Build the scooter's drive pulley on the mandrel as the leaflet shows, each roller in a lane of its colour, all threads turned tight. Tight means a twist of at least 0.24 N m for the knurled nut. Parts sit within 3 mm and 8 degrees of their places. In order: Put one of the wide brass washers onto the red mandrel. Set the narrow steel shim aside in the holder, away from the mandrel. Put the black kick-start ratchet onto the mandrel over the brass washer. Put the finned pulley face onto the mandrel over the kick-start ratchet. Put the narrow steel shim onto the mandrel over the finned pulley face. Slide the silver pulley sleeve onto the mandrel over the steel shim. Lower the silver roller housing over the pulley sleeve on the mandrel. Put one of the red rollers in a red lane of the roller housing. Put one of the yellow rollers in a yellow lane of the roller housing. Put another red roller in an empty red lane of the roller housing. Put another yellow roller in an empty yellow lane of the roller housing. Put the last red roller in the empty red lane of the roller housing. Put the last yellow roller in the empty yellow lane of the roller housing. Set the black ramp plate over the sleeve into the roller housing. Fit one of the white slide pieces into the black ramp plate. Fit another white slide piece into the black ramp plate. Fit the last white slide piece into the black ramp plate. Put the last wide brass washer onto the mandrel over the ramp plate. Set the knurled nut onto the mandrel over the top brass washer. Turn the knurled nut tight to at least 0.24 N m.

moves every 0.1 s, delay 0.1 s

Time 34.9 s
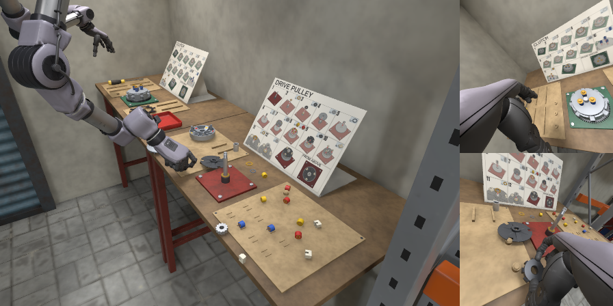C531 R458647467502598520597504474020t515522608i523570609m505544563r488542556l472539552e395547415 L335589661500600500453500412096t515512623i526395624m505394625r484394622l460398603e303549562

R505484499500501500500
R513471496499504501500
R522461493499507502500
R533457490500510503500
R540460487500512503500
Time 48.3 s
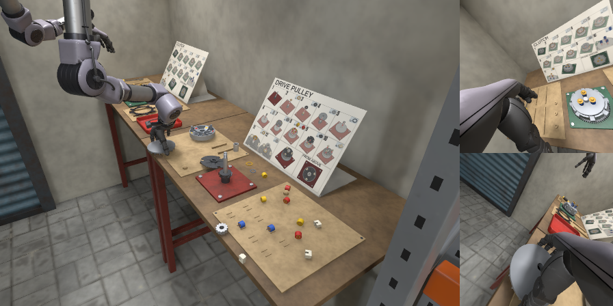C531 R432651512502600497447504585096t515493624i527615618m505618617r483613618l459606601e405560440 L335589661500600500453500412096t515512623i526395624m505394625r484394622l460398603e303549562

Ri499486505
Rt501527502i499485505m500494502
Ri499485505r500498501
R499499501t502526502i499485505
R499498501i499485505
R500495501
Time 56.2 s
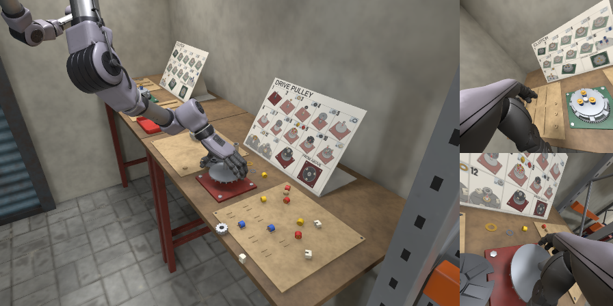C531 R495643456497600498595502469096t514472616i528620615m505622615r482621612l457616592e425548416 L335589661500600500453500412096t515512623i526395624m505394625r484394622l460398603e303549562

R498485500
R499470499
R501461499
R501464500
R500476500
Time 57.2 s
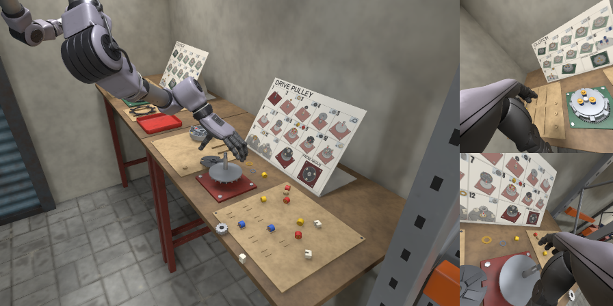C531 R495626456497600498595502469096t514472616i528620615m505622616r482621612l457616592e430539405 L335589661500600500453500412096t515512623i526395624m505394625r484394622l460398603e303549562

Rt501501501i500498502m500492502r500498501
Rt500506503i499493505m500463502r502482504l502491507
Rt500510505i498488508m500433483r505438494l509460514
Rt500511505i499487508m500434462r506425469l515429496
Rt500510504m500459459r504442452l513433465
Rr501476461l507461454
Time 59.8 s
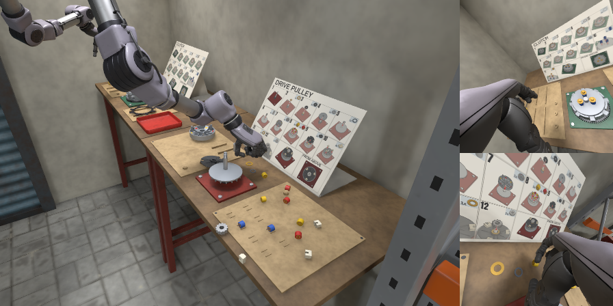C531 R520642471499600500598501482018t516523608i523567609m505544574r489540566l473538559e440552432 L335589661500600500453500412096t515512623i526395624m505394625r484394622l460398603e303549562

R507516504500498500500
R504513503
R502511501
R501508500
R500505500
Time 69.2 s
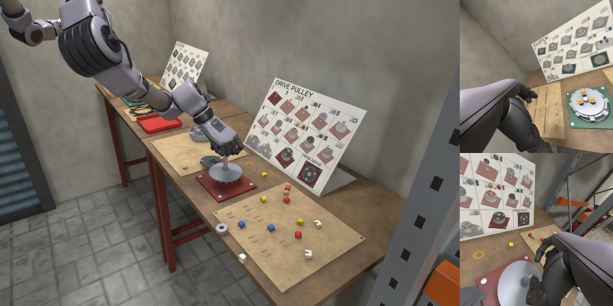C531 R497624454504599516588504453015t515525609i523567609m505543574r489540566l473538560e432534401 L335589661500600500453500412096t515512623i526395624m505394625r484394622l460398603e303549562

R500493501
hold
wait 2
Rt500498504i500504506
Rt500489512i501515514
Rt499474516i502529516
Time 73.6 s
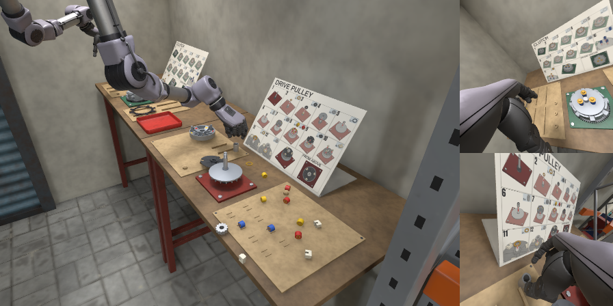C531 R507639507506599513591500458022t515521625i523571626m505543575r489540566l473538560e429561457 L335589661500600500453500412096t515512623i526395624m505394625r484394622l460398603e303549562

R500519501
R501514500
R500509500
R500504500
hold
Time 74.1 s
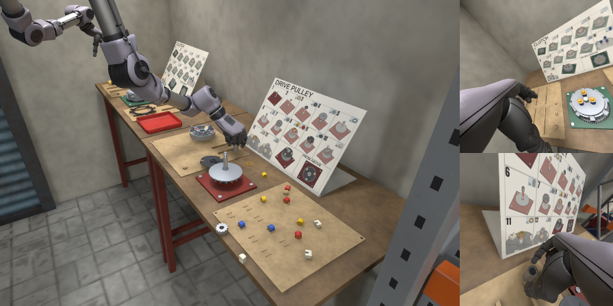C531 R507646508506599513591500458022t515521625i523571626m505543574r489540566l473538560e430561461 L335589661500600500453500412096t515512623i526395624m505394625r484394622l460398603e303549562

hold
Rt500504500i500496500
Rt500505500i500495500
Rt500505500i500495500
Rt500505500i500495500
Rt500505500i500495500
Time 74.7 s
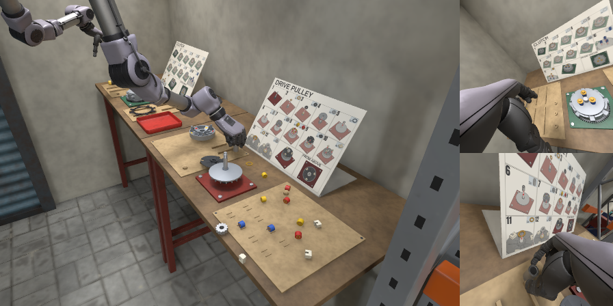C531 R507646508506599513591500458015t515526625i522567626m505543574r489540566l473538560e430561461 L335589661500600500453500412096t515512623i526395624m505394625r484394622l460398603e303549562

Rt500505500i500495500
Rt500504500i500494500
Rt500502499i500497499
Rt501506498i500493497m500500498r500500499l500500499
Rt501511497i499490496m500500497r500500497l500500497
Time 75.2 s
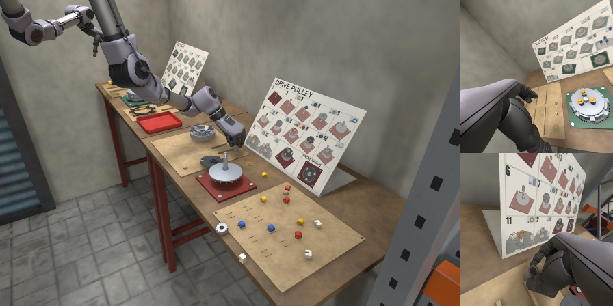C531 R507646508506599513591500458009t515529624i522562626m505543574r489540565l473538560e430561461 L335589661500600500453500412096t515512623i526395624m505394625r484394622l460398603e303549562

R500499500t501512497m500500497
R500497500i499490497m500500497r500500497
R500494500t502511497m500500497r500500497l500500498
R500490500i499489496m500500497l500500498
R501488500t503510497m500500497r500500497l500500498
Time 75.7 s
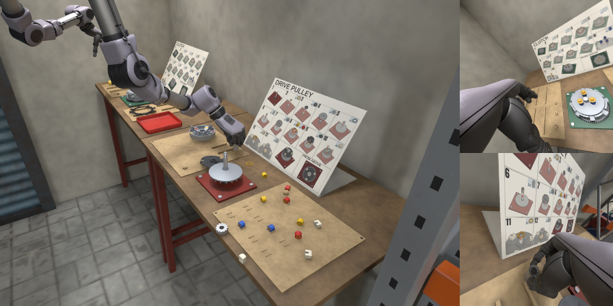C531 R507645508506599513591500458007t514531624i522562625m505544570r489540561l473538556e429561460 L335589661500600500453500412096t515512623i526395624m505394625r484394622l460398603e303549562

R501488500m500500497r500501497l500500498
R500490500
Ri499490497m500500497r500501498l500501498
hold
Rt504511497m500500497r500501498l500501498
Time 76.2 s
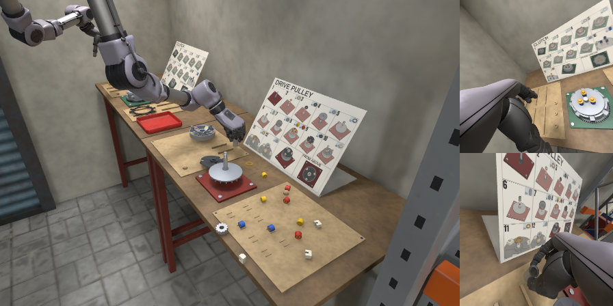C531 R507640507506599513591500458007t514530624i522561625m505544565r488541557l473539553e429561458 L335589661500600500453500412096t515512623i526395624m505394625r484394622l460398603e303549562

hold
hold
R500493498m500501499r500501500l500501499
R499485494
R498474484500502500500
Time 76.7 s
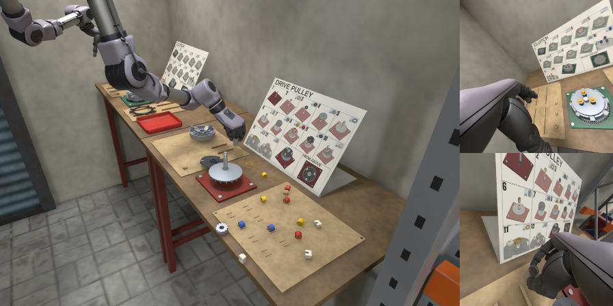C531 R507637507506599513591500458008t515530624i522561625m505544563r488543556l472540551e428561455 L335589661500600500453500412096t515512623i526395624m505394625r484394622l460398603e303549562

R495466474500504500500
R494463464500505500500
R492465456500507500500
R491470449500507500500
R491475446500507500500
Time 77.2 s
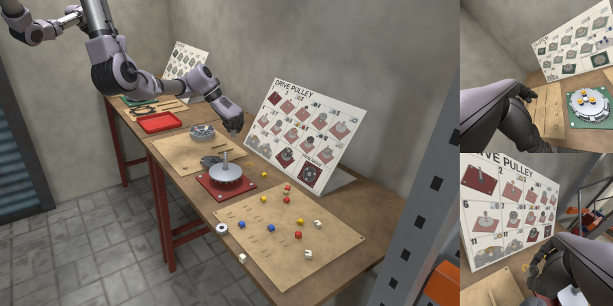C531 R503620488508599513586500449008t515530624i522561625m505545562r488543556l472540551e428555431 L335589661500600500453500412096t515512623i526395624m505394625r484394622l460398603e303549562

R491480443499508500500
R491486444499508500500
R490492444500507500500
R491497448500505500500
R493502462500503500500
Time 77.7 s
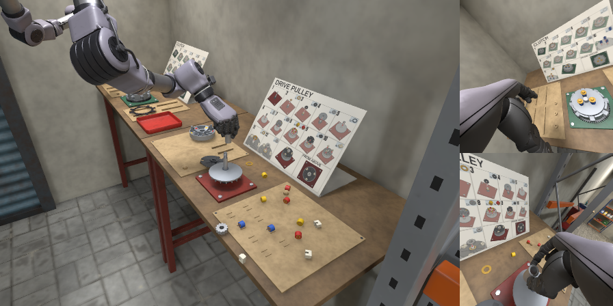C531 R498614462510599512580499440008t515530624i522561625m505545562r488543556l472540551e432541408 L335589661500600500453500412096t515512623i526395624m505394625r484394622l460398603e303548562

R496506479
R498506491
hold
hold
hold
R500503501
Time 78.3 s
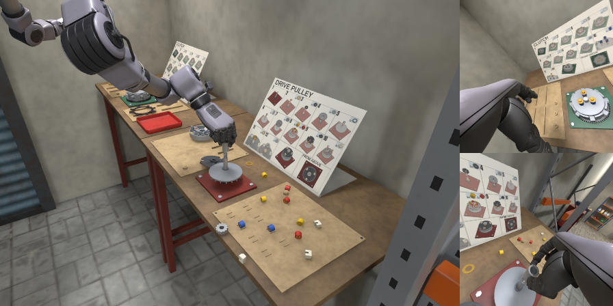C531 R497616454510599511579499439008t515530624i522561625m505545562r488543556l472540551e434533401 L335589661500600500453500412096t515512623i526395624m505394625r484394622l460398603e303549562

R500507500499501500500
R500509500
R500510500
R500510500
R499511500
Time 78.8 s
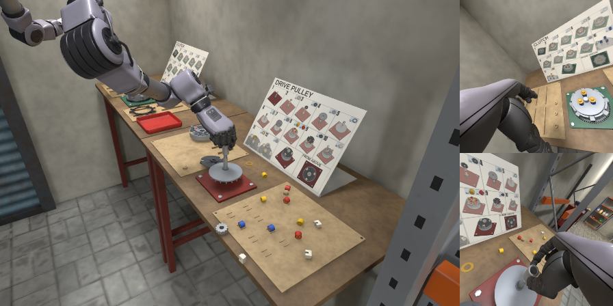C531 R497620454510599510578499438008t515530624i522561625m505545562r488543556l472540551e431537404 L335589661500600500453500412096t515512623i526395624m505394625r484394622l460398603e303549562

R500511500
R500512500
R500518500
R500524500
R500522500
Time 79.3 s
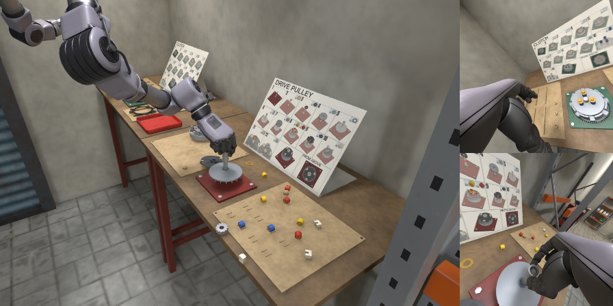C531 R497627454510599510578499438008t515530624i522561625m505545562r488543556l472540551e427542409 L335589661500600500453500412096t515512623i526395624m505394625r484394622l460398603e303549562

R500514500t501508498i499491497
R500507500t501503499i500497499
Rt500499500i500501500
hold
Rt500499500i500501500
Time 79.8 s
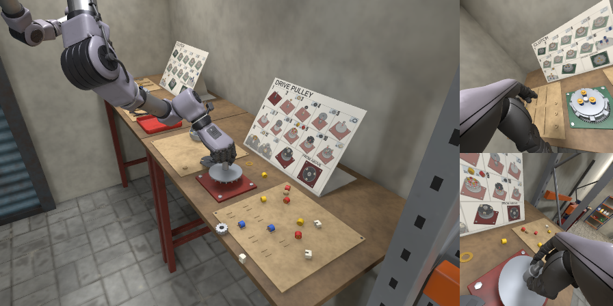C531 R497633454510599510578499438009t515529624i522562626m505545562r488543556l472540551e425545411 L335589661500600500453500412096t515512623i526395624m505394625r484394622l460398603e303549562

Ri500501500
Rt500497500i500503500
Rt501494500i501506500m500499503r500499503l500499502
Rm500499507r500499505l501498505
Rt500497500m500499509r500499505l501498506
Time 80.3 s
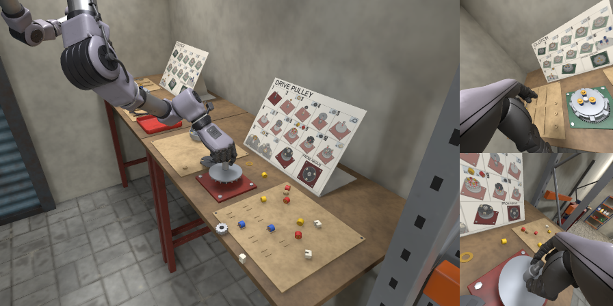C531 R497633454510599510578499438016t515525624i522567626m505544564r488542558l472539552e425544411 L335589661500600500453500412096t515512623i526395624m505394625r484394622l460398603e303549562

Rr500499505l500499505
Rm500500505r500499505l500500504
Rr500499504
hold
Rm500500501r500499501
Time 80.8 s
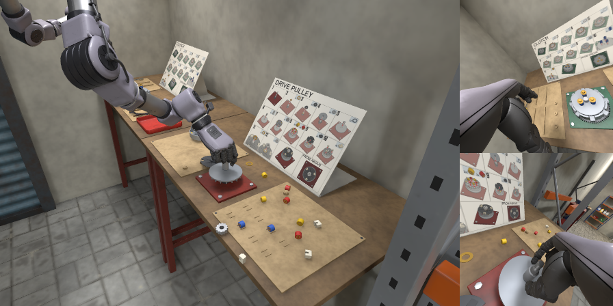C531 R497633454510599510578499438019t515523624i522570626m505543574r489541565l473538559e425544411 L335589661500600500453500412096t515512623i526395624m505394625r484394622l460398603e303549562

R500499500
R500491500
R500482500t500498500i500502500
R501472499t500494500i500506500
R500467502500499500500
R496476516500495500500
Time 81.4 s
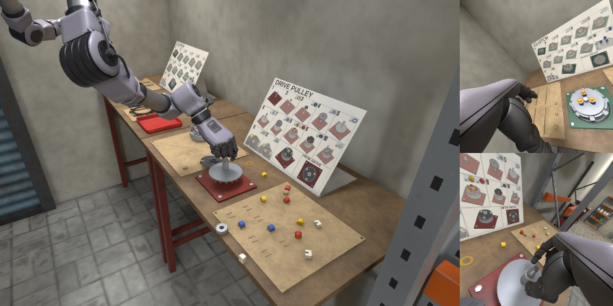C531 R497624454510599511578499438024t515520624i523573626m505543574r489540566l473538559e429538405 L335589661500600500453500412096t515512623i526395624m505394625r484394622l460398603e303549562

R490492533500488500500
R486502547501473500500
R485504551501459500500
R486503549500450500500
R487504548500448500500
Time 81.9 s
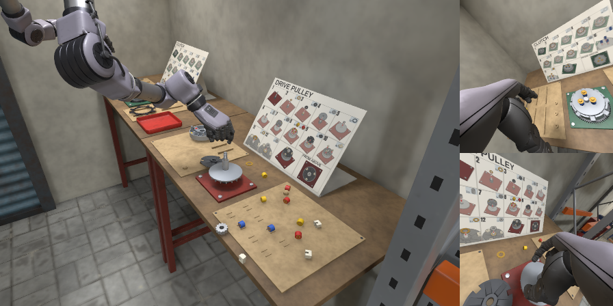C531 R491621473504599514597499477027t515517624i523576626m505543574r489540566l473538559e423543409 L335589661500600500453500412096t515512623i526395624m505394625r484394622l460398603e303549562

R487504548500447500500
R488504545501449501500
R489504544501452501500
R490504540501456500500
R490504539501457500500
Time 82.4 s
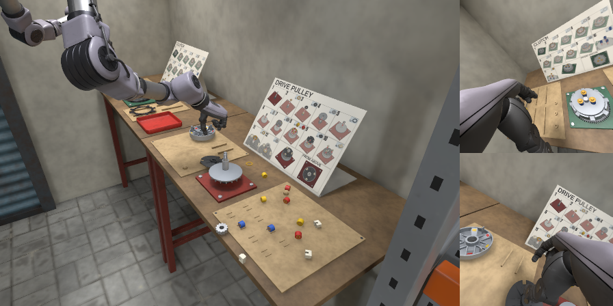C531 R485623494493599512584500554028t515517624i523576626m505543574r489540566l473538559e426545412 L335589661500600500453500412096t515512623i526395624m505394625r484394622l460398603e303549562

R490504538500458500500
R490505539500457500500
R488507543500453501500
R488507545500451501500
R487508549500449501500
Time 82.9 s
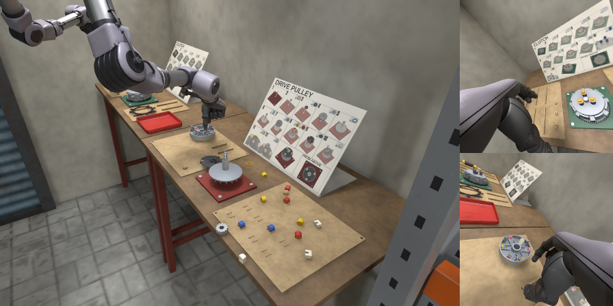C531 R479626517487599502514500599028t515517624i523576626m505543574r489540566l473538559e440553434 L335589661500600500453500412096t515512623i526395624m505394625r484394622l460398603e303549562

R485511552500452501500
R484514551500459501500
R487514540500473501500
R492513524500487500500
R496509508
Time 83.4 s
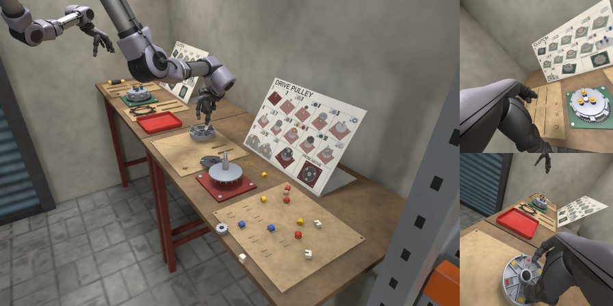C531 R473633540488599494449499586028t515517624i523576626m505543574r489540566l473538559e443557470 L335588661500600500453500412096t515512623i526395624m505394625r484394622l460398603e303549562

hold
hold
hold
hold
hold
R501511499
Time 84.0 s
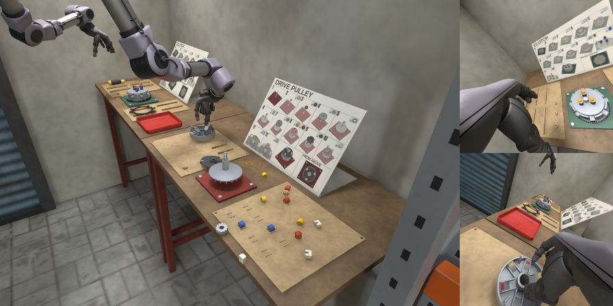C531 R473634541488599493448499586028t515517624i523576626m505543574r489540566l473538559e442557471 L335589661500600500453500412096t515512623i526395624m505394625r484394622l460398603e303549562

R501522499499501501500
R500526500
R500523500
R500516500500500499500
R500510500
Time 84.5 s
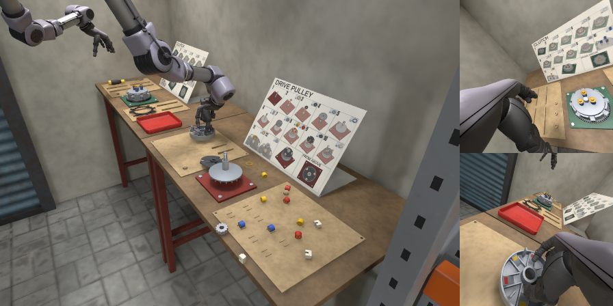C531 R473644541487599493449500586028t515517624i523576626m505543574r489540566l473538559e444555478 L335589661500600500453500412096t515512623i526395624m505394625r484394622l460398603e303549562

hold
hold
hold
Rt500502500i500498500
Rt500505500i499495500
hold
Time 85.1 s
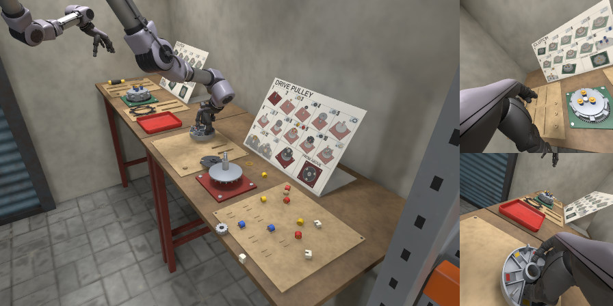C531 R473646541488599493449500586026t515518624i523575626m505543574r489540566l473538559e444555480 L335589661500600500453500412096t515512623i526395624m505394625r484394622l460398603e303549562

Rt500504500i499495500
Rt500503500i499495500
Rt500503500i499495500
Rt500503501i500499500
Rt500503500
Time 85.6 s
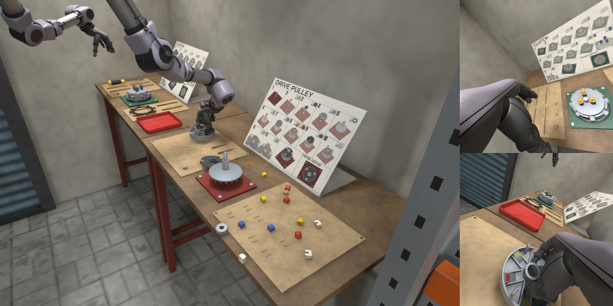C531 R473646541488599493449500586017t515524624i522568626m505543574r489540566l473538559e444555480 L335589661500600500453500412096t515512623i526395624m505394625r484394622l460398603e303549562

Rt500499500i500498499
Rt501511497i499485496m500500499r500500499l500500499
Rt502522493i498474491m500500497r500500497l500500497
Rt503532488i497468486
Rm500500497r500500497
R500499500t506531488m500500497r500500497l500500498
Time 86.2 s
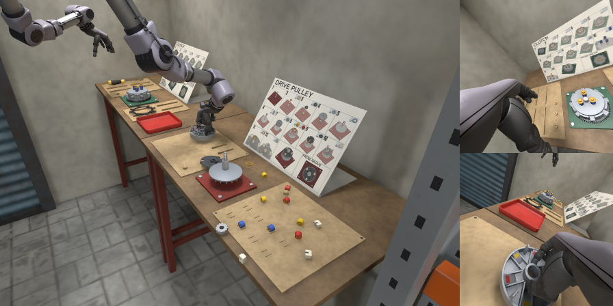C531 R473646540488599493449500586013t512526624i522565625m505543571r489540563l473538556e444555479 L335589661500600500453500412096t515512623i526395624m505394625r484394622l460398603e303549562

R500498500t508527491i498472488m500500497l500500498
R500495501t508519495i498480493m500500497r500500497l500500498
R501492501t508514497i499484495m500500497r500501497l500501498
R501490501t506518495i498481493m500500497l500501498
R500488500t505516496i499483495m500500497r500501497l500501498
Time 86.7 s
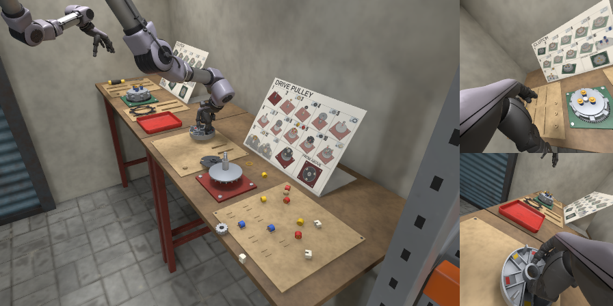C531 R473645541488599493449500586014t513526624i522566625m505543567r489540559l473538554e444555478 L335589661500600500453500412096t515512623i526395624m505394625r484394622l460398603e303549562

R500486500t503520494i498481493m500500497r500501498l500501498
R500487500t504523493i498478491m500501498
R500491500t504526492i498475490r500501499
R500496500t505529490i498472488m500501499r500502499l500501499
Rt506532488i498470486m500501499
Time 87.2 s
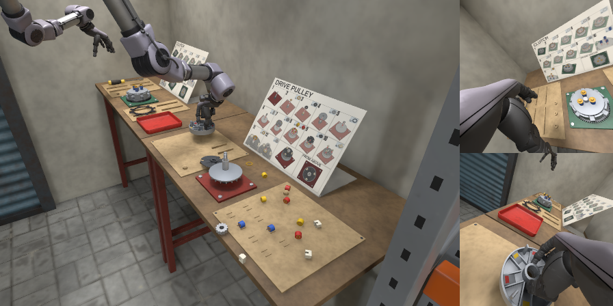C531 R473639540488599493449500586014t514526624i522565625m505544563r488542556l472540551e443556473 L335589661500600500453500412096t515512623i526395624m505394625r484394622l460398603e303549562

hold
hold
hold
R501499501
hold
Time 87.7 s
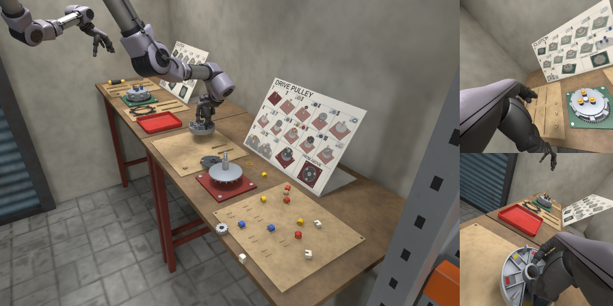C531 R473639540488599493449500586014t513526624i522565625m505545563r488543555l472541551e443556474 L335589661500600500453500412096t515512623i526395624m505394625r484394622l460398603e303549562

R501499501
hold
hold
R501494497
R503488493500499500500
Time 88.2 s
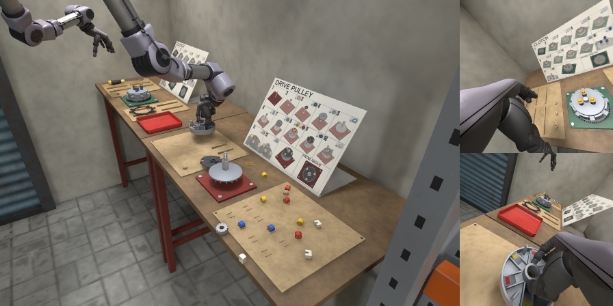C531 R473639541488599493449500586014t513526624i522565625m505545563r488543555l472541551e443556473 L335589661500600500453500412096t515512623i526395624m505394625r484394622l460398603e303549562

R506480484500497500500t508531488i497469486
R508474475500494500500
R510472466500490500500
R512473461500487501500
R513476459499484501500
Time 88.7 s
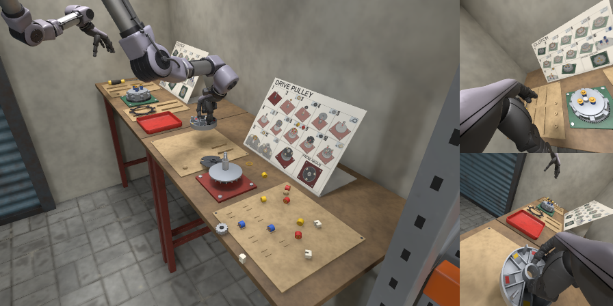C531 R476628529489599492440500580014t514526624i522565625m505545563r488543555l472541551e448555457 L335589661500600500453500412096t515512623i526395624m505394625r484394622l460398603e303549562

R514480458499483501500
R514483456499483501500
R514485455499483500500
R514487453500483500500
R514488453500483501500
